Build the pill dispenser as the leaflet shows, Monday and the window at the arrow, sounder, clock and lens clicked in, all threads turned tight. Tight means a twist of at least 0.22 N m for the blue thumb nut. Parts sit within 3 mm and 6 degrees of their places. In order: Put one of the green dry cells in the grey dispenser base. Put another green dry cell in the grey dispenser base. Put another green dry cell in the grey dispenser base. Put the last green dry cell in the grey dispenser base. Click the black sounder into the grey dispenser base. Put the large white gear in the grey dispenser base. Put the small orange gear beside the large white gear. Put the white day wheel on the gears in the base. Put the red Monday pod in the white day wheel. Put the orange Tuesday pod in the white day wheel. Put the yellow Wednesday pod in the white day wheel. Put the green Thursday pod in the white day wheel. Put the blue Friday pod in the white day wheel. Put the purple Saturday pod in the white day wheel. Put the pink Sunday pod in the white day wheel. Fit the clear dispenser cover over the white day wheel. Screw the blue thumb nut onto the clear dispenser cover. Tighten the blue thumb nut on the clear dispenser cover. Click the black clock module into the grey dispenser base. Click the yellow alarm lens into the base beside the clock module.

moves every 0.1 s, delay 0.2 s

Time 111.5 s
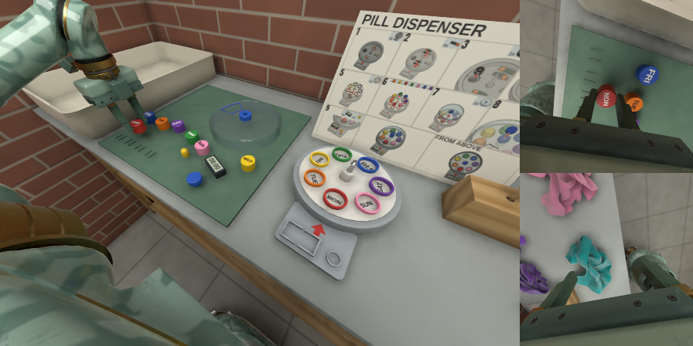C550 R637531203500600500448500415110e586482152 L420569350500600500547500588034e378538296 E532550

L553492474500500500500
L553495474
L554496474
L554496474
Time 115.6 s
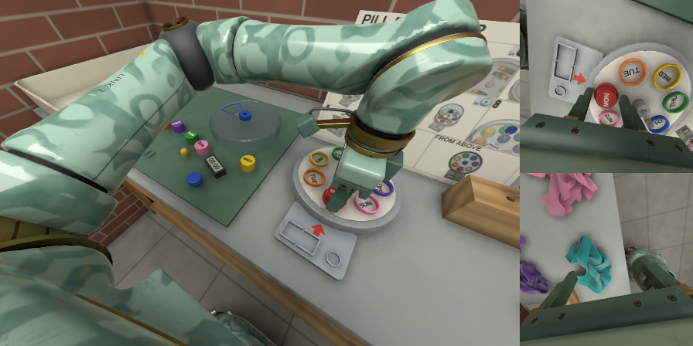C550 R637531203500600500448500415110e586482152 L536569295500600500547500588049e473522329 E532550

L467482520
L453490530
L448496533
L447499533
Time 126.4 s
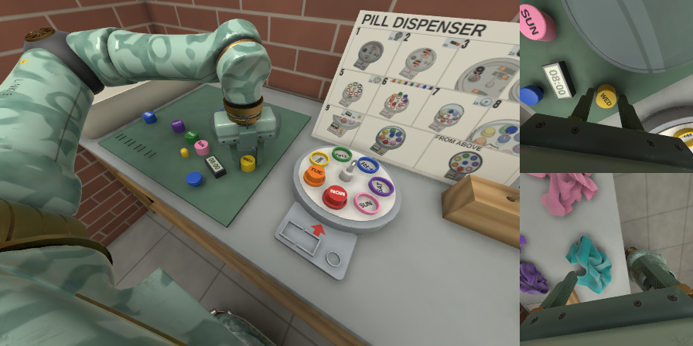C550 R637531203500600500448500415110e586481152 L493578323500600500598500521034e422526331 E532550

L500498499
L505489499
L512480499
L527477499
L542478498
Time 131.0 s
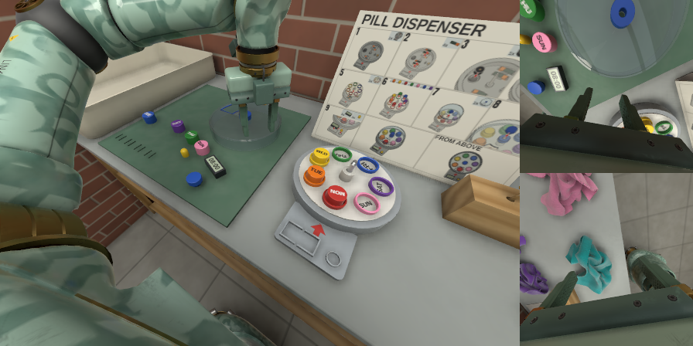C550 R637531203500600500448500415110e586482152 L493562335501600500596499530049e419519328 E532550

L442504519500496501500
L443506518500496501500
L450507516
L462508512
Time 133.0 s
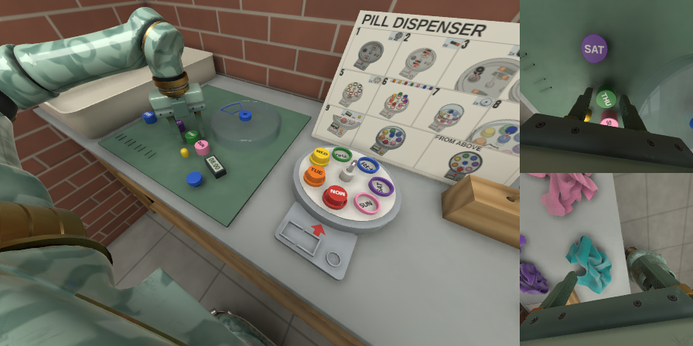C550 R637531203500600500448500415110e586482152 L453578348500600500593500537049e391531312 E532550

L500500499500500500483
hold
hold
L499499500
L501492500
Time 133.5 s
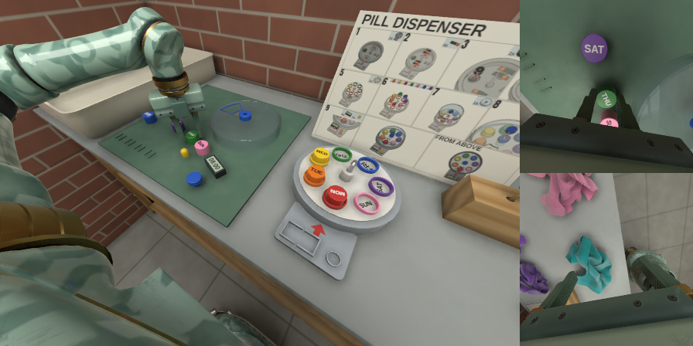C550 R637531203500600500448500415110e586482152 L453578347500600500593500537034e391531312 E532550

L503478499500500500497
L514467496
L530463492
L545469489
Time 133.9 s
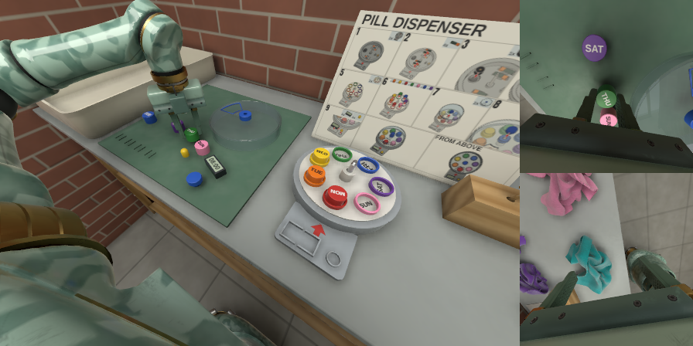C550 R637531203500600500448500415110e586482152 L454572347500600500593500537034e393529314 E532550

L554478487
L558488486
L559495486
L559499486
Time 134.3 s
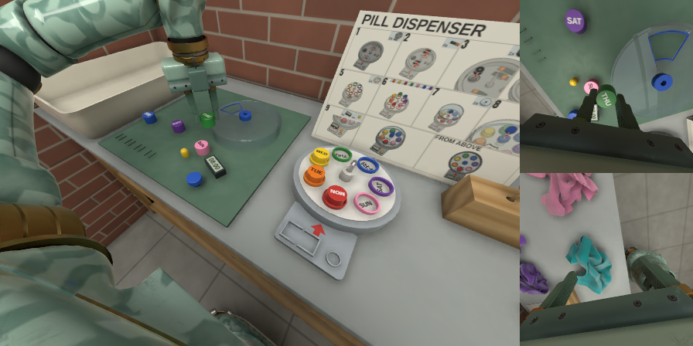C550 R637531203500600500448500415110e586482152 L474560343500600500593500537034e410520324 E532550

L560500486
L560501485
L560502485
L560501486
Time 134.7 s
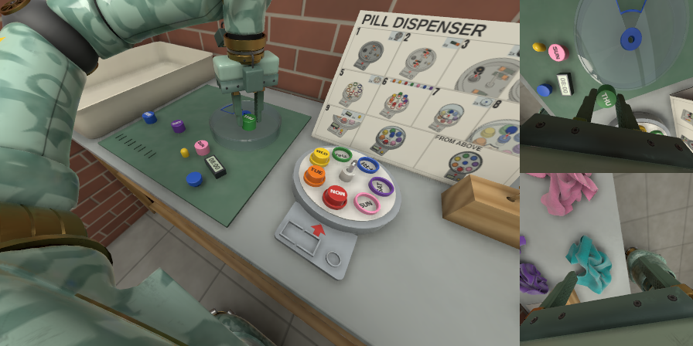C550 R637531203500600500448500415110e586481152 L501559337499600500593501537034e434517332 E532550

L560501486
L560502486
L559503487
L551505489
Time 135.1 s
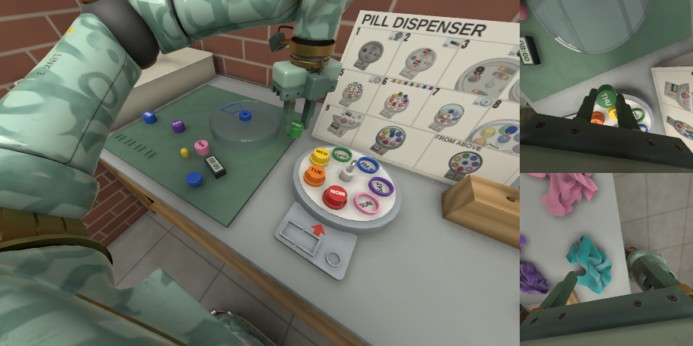C550 R637531203500600500448500415110e586482152 L527560331499600499593501537034e459516331 E532550

L539509491
L525511495
L512511498
L504507500
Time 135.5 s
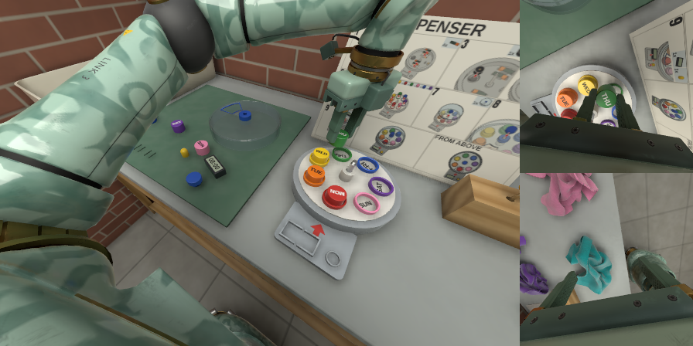C550 R637531203500600500448500415110e586482152 L545562327499600499593501537034e474516327 E532550

hold
L500500500
hold
hold
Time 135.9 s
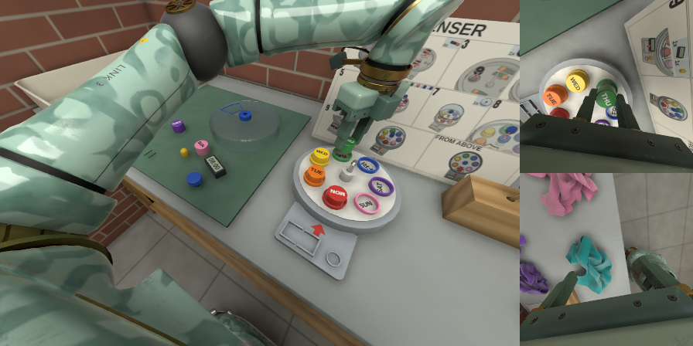C550 R637531203500600500448500415110e586482152 L549565326500600500593500537034e477518326 E532550

L500505500
L500510499
L500510499
L500507499
L500506500
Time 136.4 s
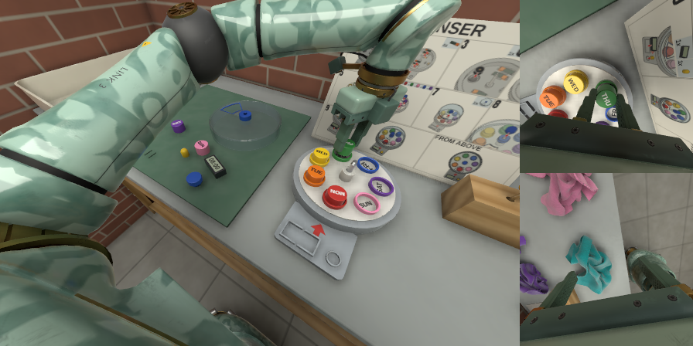C550 R637531203500600500448500415110e586482152 L549568326500600500593500537034e477520327 E532550

L499505500
L499503500
hold
hold
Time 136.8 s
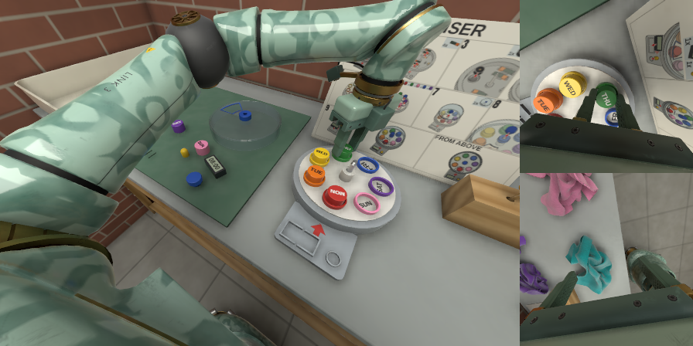C550 R637531203500600500448500415110e586482152 L549570326500600500593500537034e477521327 E532550

hold
L500501499500500500515
hold
hold
hold
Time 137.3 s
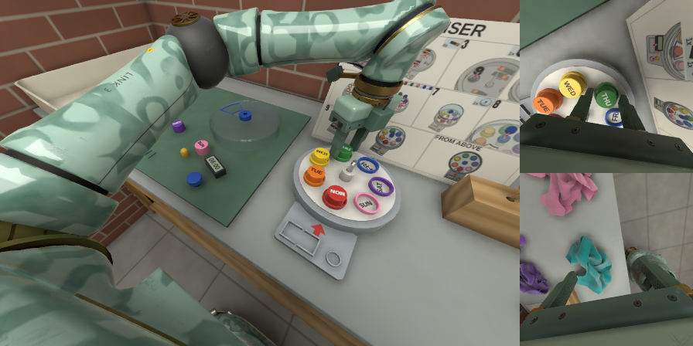C550 R637531203500600500448500415110e586482152 L549571326500600500593500537049e477522327 E532550

L498492500
L497481500
L486477504500499500500
L467482511500497500500
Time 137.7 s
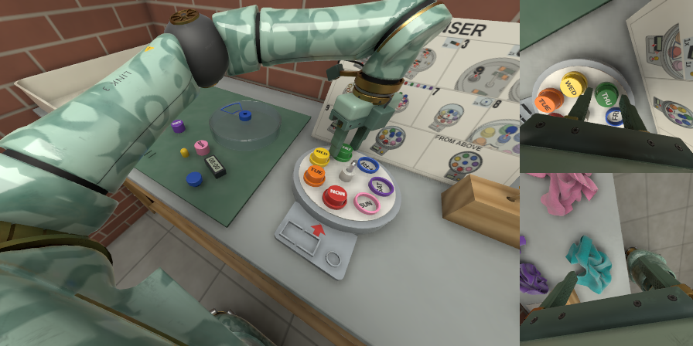C550 R637531203500600500448500415110e586481152 L549567326500600500593500538049e477519327 E532550

L452489517500495500500
L446494519500493500500
L445498519500492501500
L445500519500491501500
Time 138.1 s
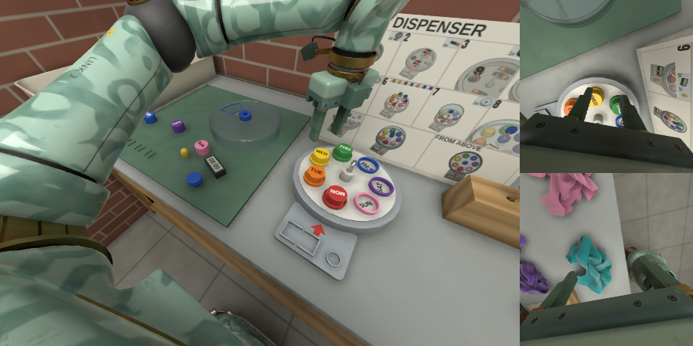C550 R637531203500600500448500415110e586482152 L531562332501600500590499544049e459516331 E532550

L445501519500490501500e449508503
L444502519500489501500e449508499
L444502519500489500500
L445501518500488500500
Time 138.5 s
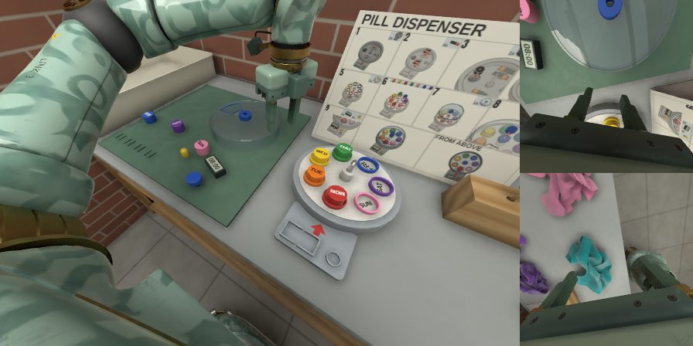C550 R637530203500600500448500415110e586481152 L507562340500600500582500557049e436519332 E532550

L445502518500488501500
L445502519500488501500
L445502519500488501500
L445502519500488501500
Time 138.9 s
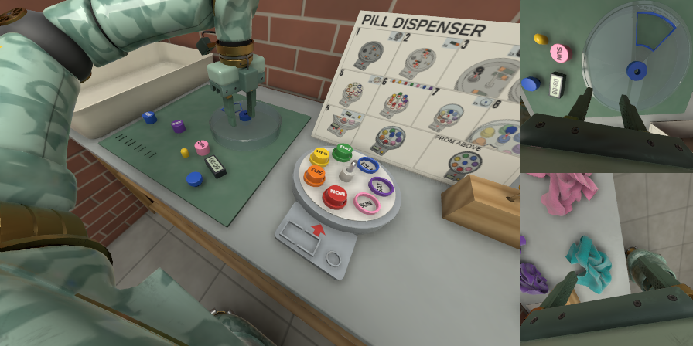C550 R637531203500600500448500415110e586482152 L483563348501600500571499570049e415522327 E532550

L445501519500488501500
L445501519500489500500
L445502519500489500500
L445502519500489501500
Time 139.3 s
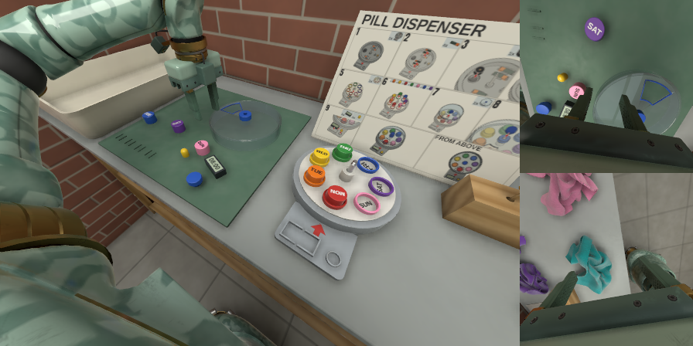C550 R637531203500600500448500415110e586482152 L460564356501600500558499581049e400525319 E532550

L445502519500490501500
L444503519500491501500
L444505519500492501500
L445506519500493501500
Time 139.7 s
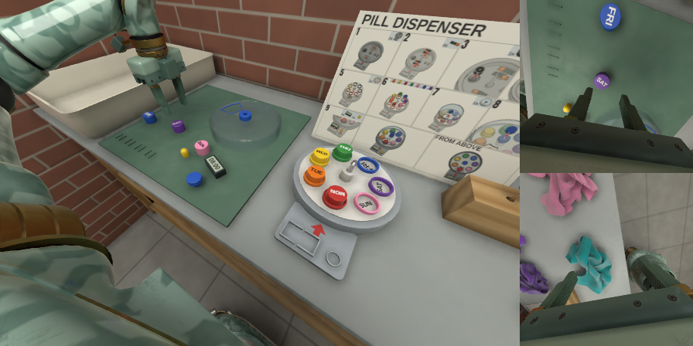C550 R637531203500600500448500415110e586482152 L436565364501600500545500589049e391530311 E532550

L453507516500495501500
L464508512
L476508508
L487508505
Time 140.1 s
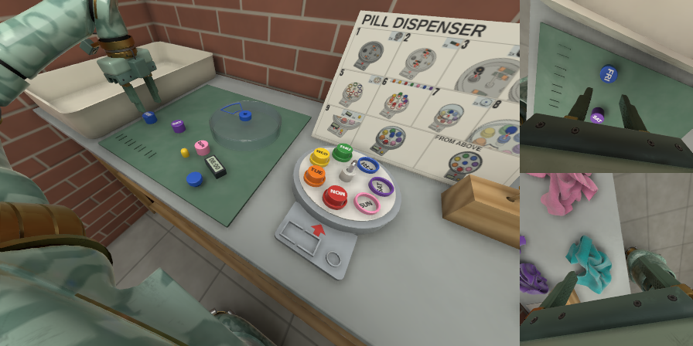C550 R637531203500600500448500415110e586482152 L416568371501600499539500592049e387532308 E532550

L494506502501500500500
hold
hold
hold
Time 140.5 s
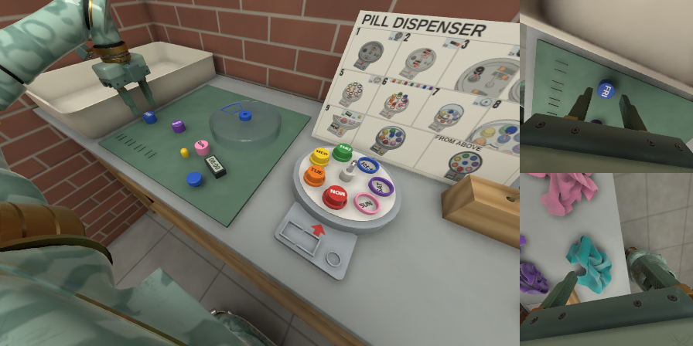C550 R637531203500600500448500415110e586482152 L412571372501600500539500592049e386533307 E532550

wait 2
L500509499
L500518499
L500517500
L500511500
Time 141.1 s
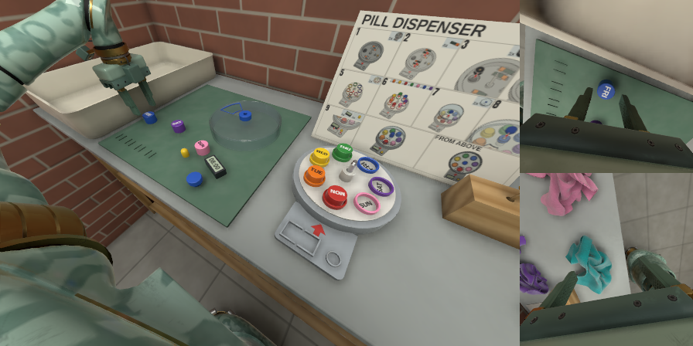C550 R637531203500600500448500415110e586482152 L412574372500600500539500592049e386534307 E532550

L499505499
hold
hold
hold
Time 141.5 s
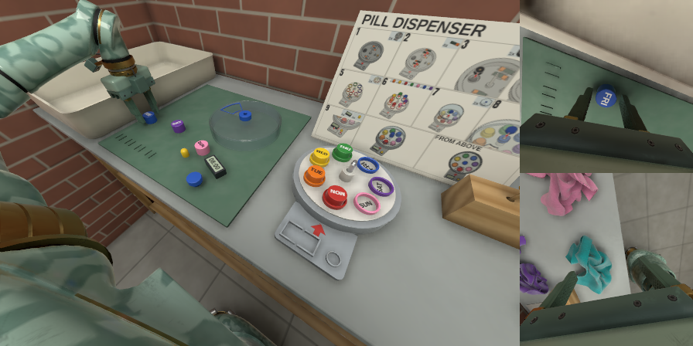C550 R637531203500600500448500415110e586482152 L412578372500600500539500592049e385535306 E532550

L500499500500500500483
hold
hold
hold
L503493498
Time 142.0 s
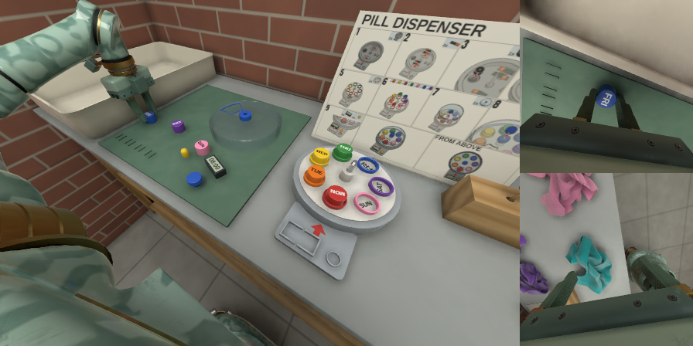C550 R637531203500600500448500415110e586482152 L412578372500600500539500592034e385535306 E532550

L509482496
L523475491
L540476485
L552482480
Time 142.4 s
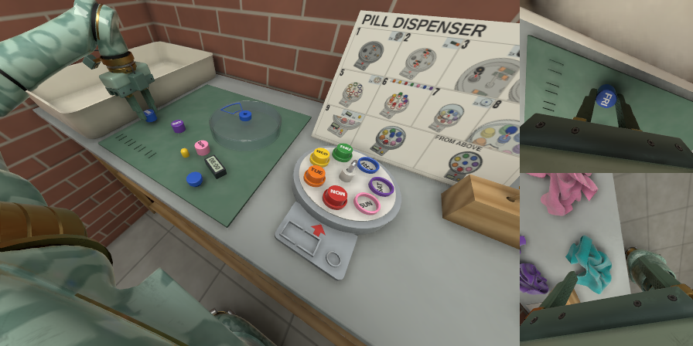C550 R637531203500600500448500415110e586482152 L415573371500600500539500592034e386533307 E532550

L556488478
L557492478e516488515
L558494478e519486518
L559495477499500500500
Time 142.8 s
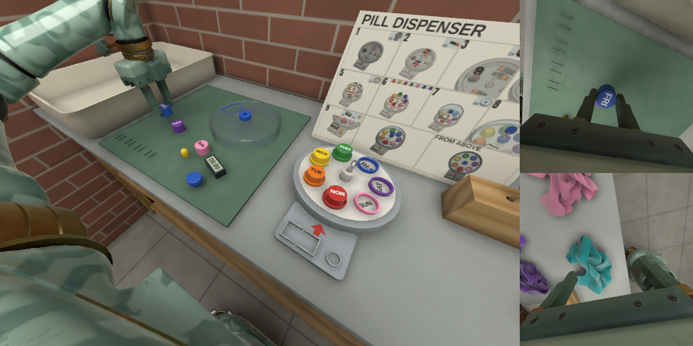C550 R637531203500600500448500415110e586481152 L438566363500600501539499592034e392529312 E532550

L559496477
L559495478
L558495477
L559496477
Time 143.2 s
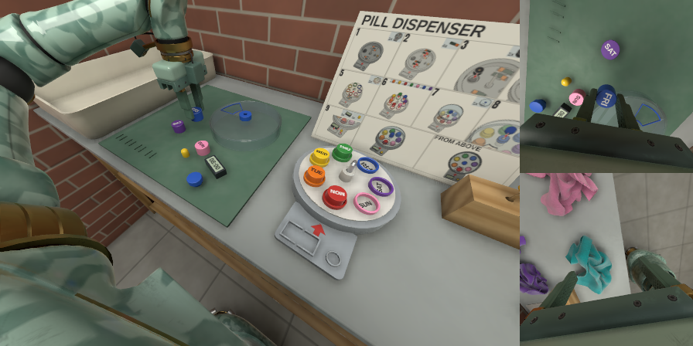C550 R637531203500600500448500415110e586482152 L463564354499600500539500592034e404525322 E532550

L559496478
L559496478
L559495478
L559495477
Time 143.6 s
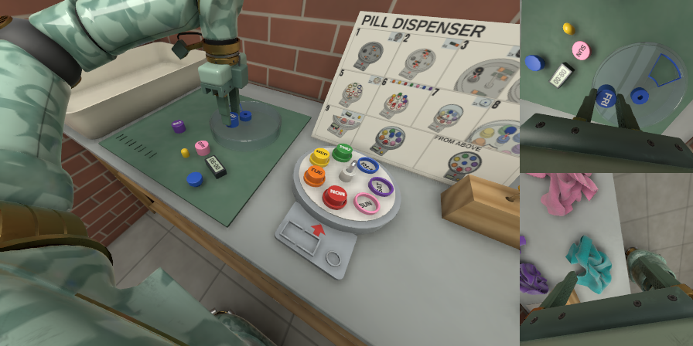C550 R637531203500600500448500415110e586482152 L489562344500600500539500592034e423521330 E532550

L559495477
L559496477
L559496477
L559496478
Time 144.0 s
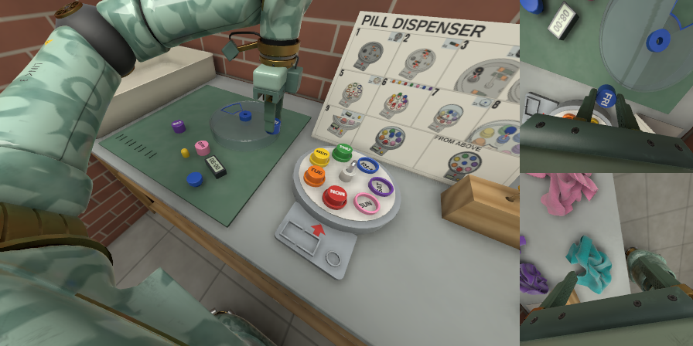C550 R637531203500600500448500415110e586482152 L514560335500600500539500592034e447519333 E532550

L560497478
L559500478
L558503478
L550508481
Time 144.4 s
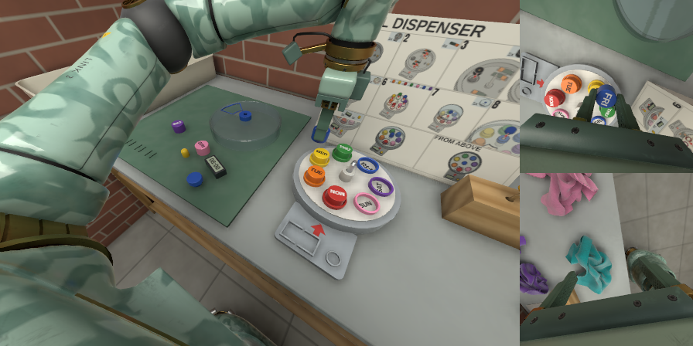C550 R637531203500600500448500415110e586482152 L540559326500600500539501592034e472516328 E532550

L538512486
L524513491
L511512496
L504508499
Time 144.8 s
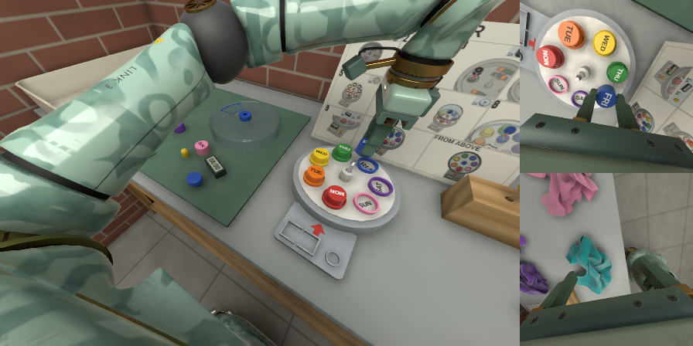C550 R637531203500600500448500415110e586482152 L559563319500600500539501592034e489518320 E532550

hold
hold
hold
L500505499
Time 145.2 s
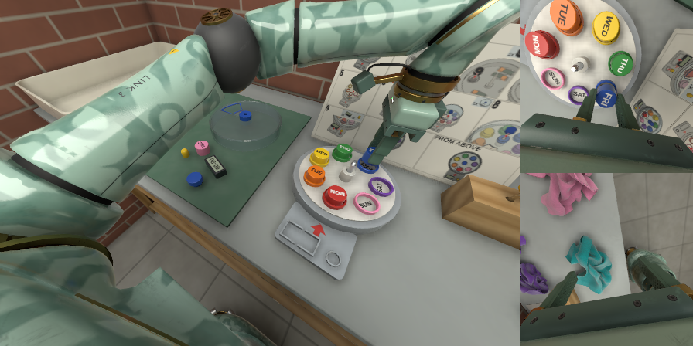C550 R637531203500600500448500415110e586482152 L561565318500600500539500592034e489520320 E532550

L501509499
L500509499
L500507499
L499506500
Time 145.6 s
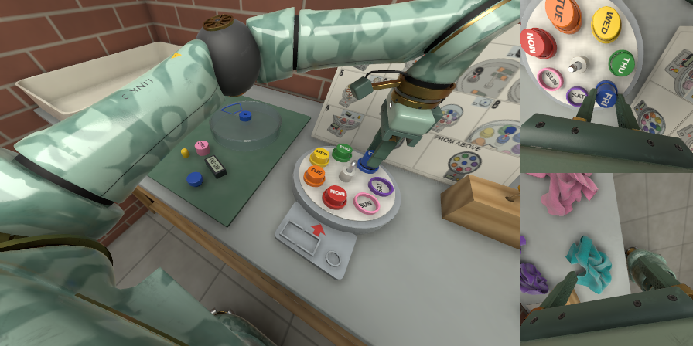C550 R637531203500600500448500415110e586482152 L561569318501600500539500592034e489522320 E532550

L499506500
hold
L500502500500500500497
hold
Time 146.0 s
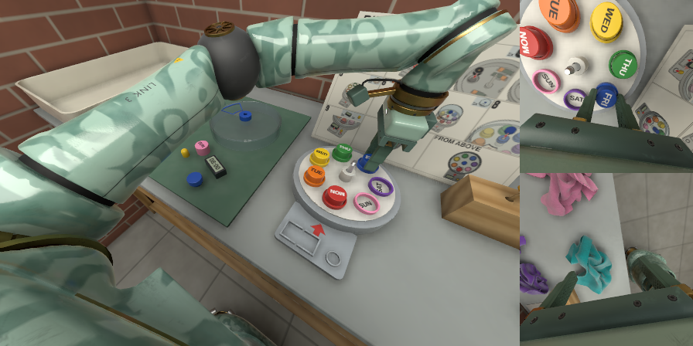C550 R637531203500600500448500415110e586482152 L561571318501600500539500592034e489523321 E532550

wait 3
L500502500500501501515
hold
L500500499500500500500
hold
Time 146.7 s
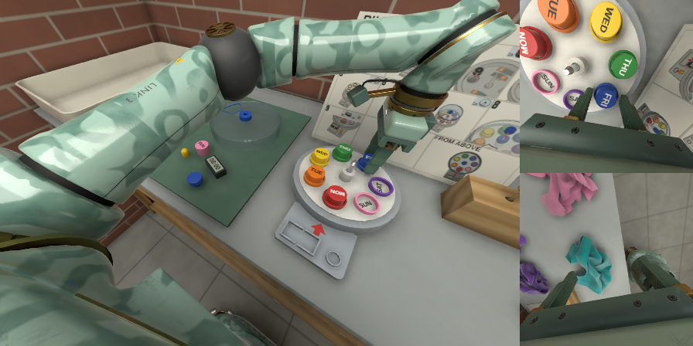C550 R637531203500600500448500415110e586482152 L561571318500600500539500592049e490523320 E532550

L499492500
L499481500
L490471503
L475467508
